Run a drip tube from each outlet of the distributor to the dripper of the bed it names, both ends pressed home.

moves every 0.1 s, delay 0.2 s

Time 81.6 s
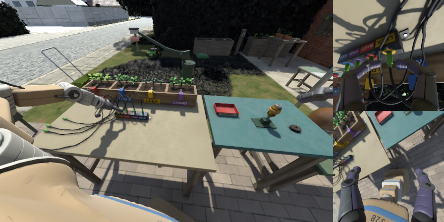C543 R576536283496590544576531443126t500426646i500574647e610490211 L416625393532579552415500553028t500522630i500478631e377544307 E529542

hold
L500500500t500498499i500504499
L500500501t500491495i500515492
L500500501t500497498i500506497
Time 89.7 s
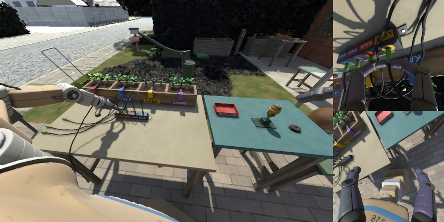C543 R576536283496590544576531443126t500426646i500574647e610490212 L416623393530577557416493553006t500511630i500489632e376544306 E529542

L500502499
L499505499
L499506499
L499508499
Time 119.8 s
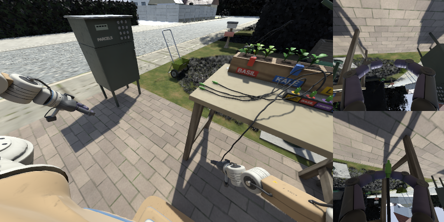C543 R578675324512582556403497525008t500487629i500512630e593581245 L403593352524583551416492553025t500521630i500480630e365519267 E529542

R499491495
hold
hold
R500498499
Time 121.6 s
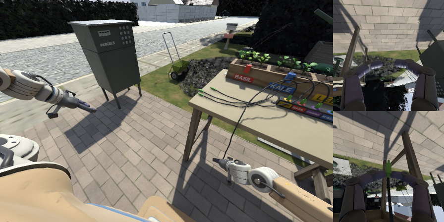C543 R579669325512582557403497525008t500487630i500512630e597584242 L404591355524582551416491553025t500521630i500480630e367515270 E529542

R500477499e495481498 L501476498e499478502
R500479499e495481498 L500478498e499479503
R500478499e495481498 L500478499e499478503
R500477499e495481498 L500477499e500478503
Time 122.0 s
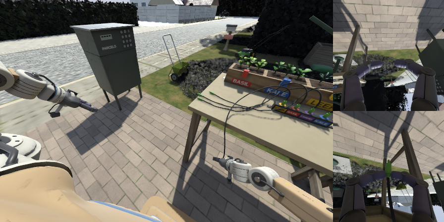C543 R579669327512582557403497525008t500487630i500512630e596584241 L405591357524582551416491553025t500521630i500480630e368514271 E529542

R500476499e496481498 L501476499e500477503
R500477499e496481498 L501476499e500478502
R500478498e496481498 L500476499e500479502
R500476499e496481498 L500476498e500478502
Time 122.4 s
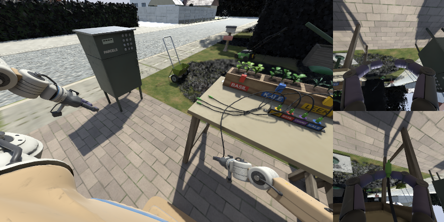C543 R580669328512582557403497525008t500487630i500512630e595585241 L406591358524582551416491553025t500521630i500480630e368514273 E529542

R500477499e496481498 L500477498e500478503
R500478499e495482498 L501477499e500478503
R500479498e495482498 L501478499e500479503
R501479499e494482498 L500480499e500478504
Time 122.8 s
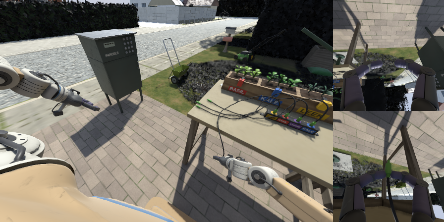C543 R580669329511582557403497524008t500487630i500512630e595588241 L406591359524582551416491553025t500521630i500480630e369515274 E529542

R500483498e492483499 L500483498e500479505
R500489498e493490499 L500488498e500486504
Re495498499 Le501494503
hold
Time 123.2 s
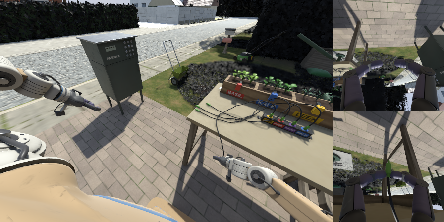C543 R581672329512582557403497525008t500487630i500512630e593590241 L407594360524582551416491553025t500521630i500480630e369515276 E529542

L501497499500500500500
hold
L500498498
R500497499t500516489i500475480
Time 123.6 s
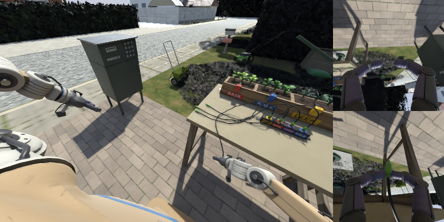C543 R581672329512582557403497525008t500487630i500512630e593591240 L407593360524582551416492553025t500521630i500480630e369515276 E529542

R500490498t500521484i500468471
R500480496t500522483i500467470
R502464491500502500500t500523483i500466469
R505450486500503500500t500523482
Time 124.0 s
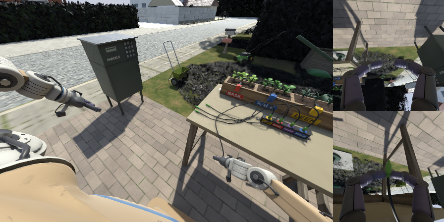C543 R581670329512582557403497524008t500487630i500512630e595590239 L407594360524582551416492553025t500521630i500480630e369515275 E529542

R511442481500503500500i500466468
R517440477500504500500
R524444473500504499500
R529446469500504499500e521487488
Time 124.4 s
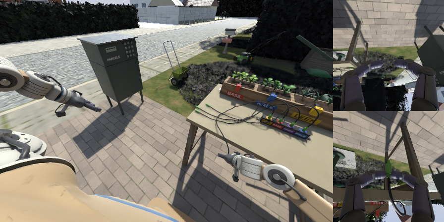C543 R584649323514581557404497528008t500487630i500512631e605586232 L407593360524582551416492553025t500521630i500480630e369515276 E529542

R534451466500504499500e526476489
R539454464500505499500e534461487
R542459462500505500500e539449479
R542464461499505500500e536446472
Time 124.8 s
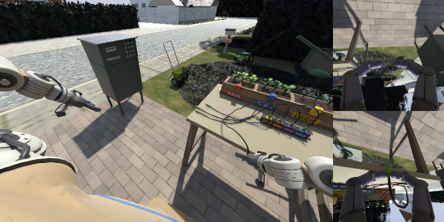C543 R596628310518580557406498533008t500487630i500512631e617577225 L406593360524582551416492553025t500521630i500480630e369515276 E529542

R544467460499505500500e530448463
R545468459499505500500e524451455 L500498499
R545470458500505500500e516461448
R545471459500504500500
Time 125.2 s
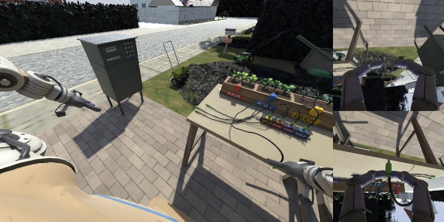C543 R614613295523580556408498540008t500487630i500512631e630555210 L406593360524582551416492553025t500521630i500480630e369515276 E529542

R546473459500504500500
R547472458500504500500
R546472460500504500500
R546472460500505499500
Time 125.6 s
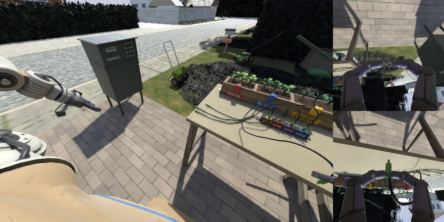C543 R635600276527579555411498546008t500487630i500512631e631545187 L406593360524582551416492553025t500521630i500480630e369515276 E529542

R545472460501505499500
R544472461501504499500
R541474464500503499500
R535478469500503500500
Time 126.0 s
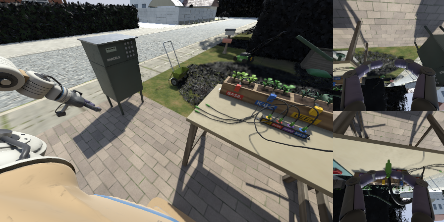C543 R652590261531579554414499551008t500487630i500512631e627540170 L406593360524582551416492553025t500521630i500480630e369515276 E529542

R525484477500502500500
R516489485
R508495493
hold
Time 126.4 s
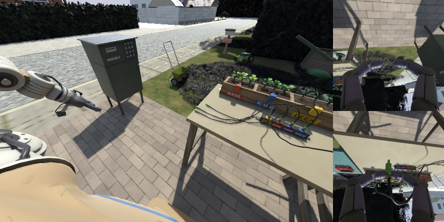C543 R665582250532579553415499553008t500487630i500512631e624538165 L406593360524582551416491553025t500521630i500480630e369515277 E529542

hold
hold
hold
R499498499
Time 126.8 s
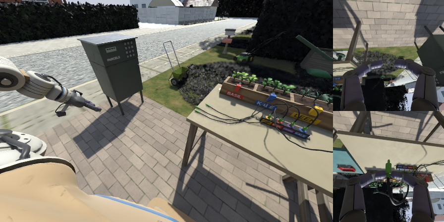C543 R667582249532579552416499554008t500487630i500512631e624538165 L406593360524582551416491553025t500521630i500480630e369515276 E529542

hold
hold
hold
hold
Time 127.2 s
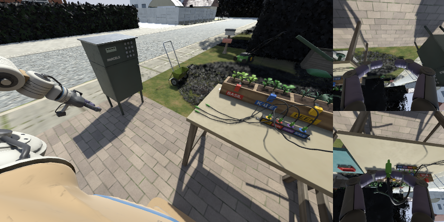C543 R667582249532579552416499554008t500487630i500512631e624538165 L406593360524582551416491553025t500521630i500480630e369515276 E529542

E496500
E478500
E450499
E416498
E385497
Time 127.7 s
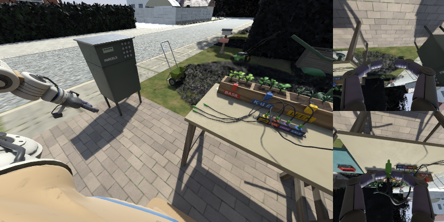C543 R664582268526579556410499544008t500487630i500512631e631538180 L392593349518582554410491543025t500521630i500480630e364515262 E522542

E361496
E347496
E344496
E351496
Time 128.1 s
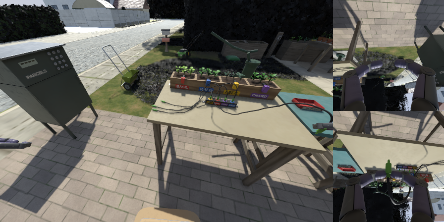C542 R617582352492579561401499488008t500487630i500512631e637538260 L344594274486582555401491488025t500521630i500480630e368515185 E489541

E369497
E398497
E434498
hold
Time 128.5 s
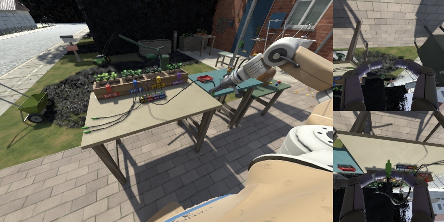C541 R544582394464579550418499442008t500487630i500512631e605538323 L342594196462582542419491443025t500521630i500480630e405515129 E461540

hold
hold
hold
hold
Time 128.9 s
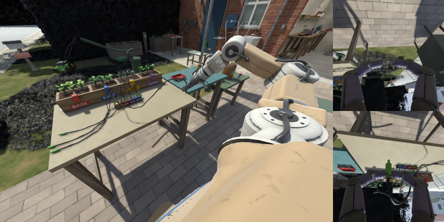C541 R524583399458579545426499433008t500487630i500512631e594539335 L347594178457582537426491433025t500521630i500480630e417515119 E454540

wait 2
B502498505
B508493515
B517487528
B525481542
B531477553
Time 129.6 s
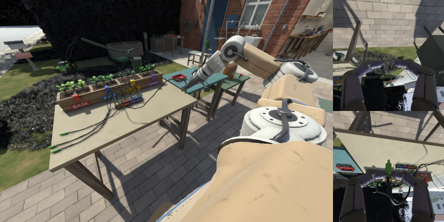C541 R524582399458578546426499433008t500487630i500512631e593539336 L347594178457582537426492433025t500521630i500480630e417516120 E454540

B537472564
B542469572
B545468576
B547467580
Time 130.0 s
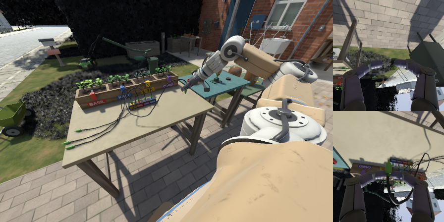C541 R524583399458579545426499433008t500487630i500512631e590539340 L347594178457582537426492433025t500521630i500480630e420516120 E454540

B545467576
Rt500523483i500466467 B544468575
B541471568
B535475559
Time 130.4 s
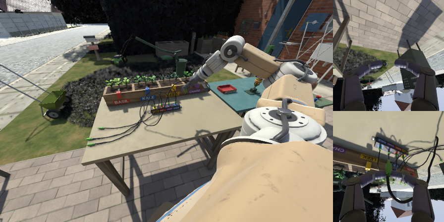C541 R524583399458579545426499433008t500487630i500512631e590539340 L347594178457582537426491433025t500521630i500480630e420515119 E454540

B528479548
B521483537
B513489523
hold
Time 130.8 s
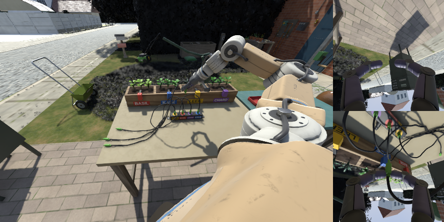C541 R524583398458579545426499433008t500488630i500512631e593538336 L347594177457582537426491433025t500521630i500480630e419515118 E454540

hold
B500500500
hold
hold
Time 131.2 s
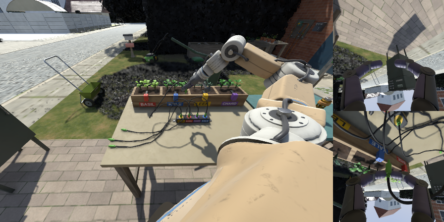C541 R524582398458579545426499433008t500488630i500512631e594538335 L347594177457582537426491433025t500521630i500480630e418515119 E454540

hold
hold
hold
hold
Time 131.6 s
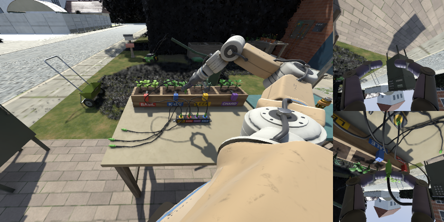C541 R524583399458579545426499433008t500488630i500512631e594539335 L347594178457582537426491433025t500521630i500480630e417515119 E454540

hold
hold
hold
hold
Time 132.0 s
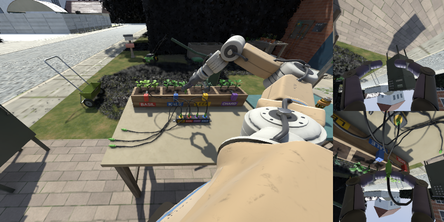C541 R524583399458579545426499433008t500488630i500512631e594539335 L347594178457582537426491433025t500521630i500480630e417515119 E454540

hold
hold
hold
hold
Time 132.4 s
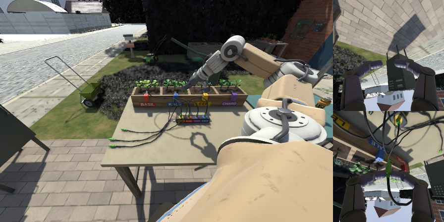C541 R524583399458579545426499433008t500488630i500512631e594539335 L347594178457582537426491433025t500521630i500480630e417515119 E454540

hold
hold
hold
hold
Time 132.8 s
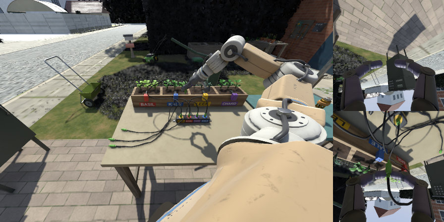C541 R524583399458579545426499433008t500488630i500512631e594539335 L347594178457582537426491433025t500521630i500480630e417515119 E454540

hold
R507502503
R515506508500501500500
R529511517500506500500
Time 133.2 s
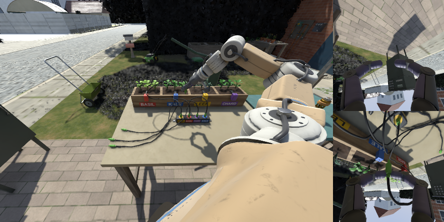C541 R525583399458579545426499433008t500488630i500512631e594539335 L347594178457582537426491433025t500521630i500480630e417515119 E454540

R542513527501513500500
R551511533501518500500
R556508535501522499500
R557505536501524499500
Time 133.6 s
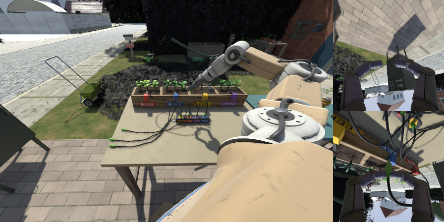C541 R540588410466579551416499445008t500488630i500512631e597538332 L347594178457582537426492433025t500521630i500480630e417515119 E454540

R555504535502524499500
R545511529501519499500
R536519522501515499500
R521520513501509499500
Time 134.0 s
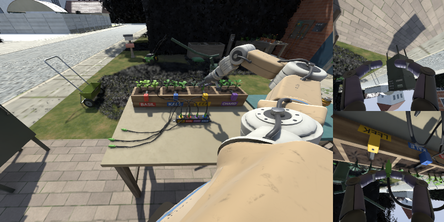C541 R562592424484578560404500473008t500488630i500512631e595538333 L347594178457582537426491433025t500521630i500480630e417515119 E454540

R508515504
R502508500
R500502499501501500500
hold
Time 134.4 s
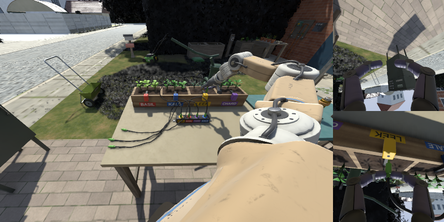C541 R568599428489578561402501481008t500488630i500512631e594539334 L347594178457582537426491433025t500521630i500480630e417515119 E454540

R500498499
hold
hold
R500498498
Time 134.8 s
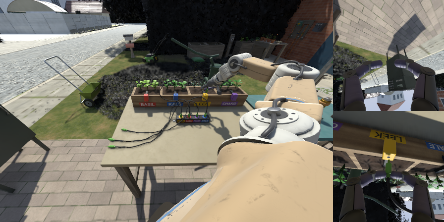C541 R568599428490578562402501482008t500488630i500512631e595539334 L347594178457582537426491433025t500521630i500480630e417515119 E454540

hold
R500498498
R500498499
hold
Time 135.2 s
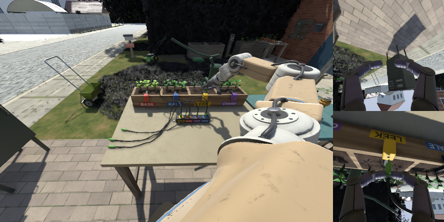C541 R568599428490578562402501482008t500488630i500512631e595539334 L347594178457582537426491433025t500521630i500480630e417515119 E454540

R500498499
R500499500
R501501501
R501503501
R501503501
R501502500
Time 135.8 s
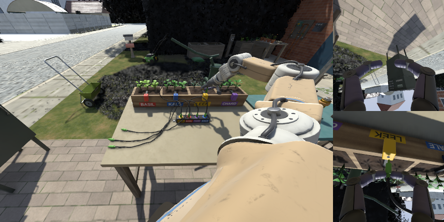C541 R568600428489578562402501482008t500488630i500512631e594539334 L347594178457582537426491433025t500521630i500480630e417515119 E454540

R501502499
R500502498
R500503499
R501503499
